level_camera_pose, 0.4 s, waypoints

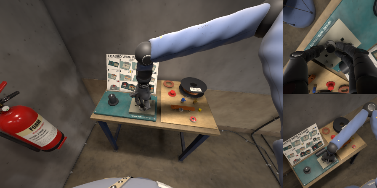R 4 538 433, -4 100 4, -50 -5 87, 34, tips 0 -29 176, 15 27 178, -15 28 178. Camera 614, 0 71 71, 100 0 0
R501635358496600504450495587034t500500500i500500500m500500500

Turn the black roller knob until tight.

R501635358495600500406495533035t500499500i500501500m500501500
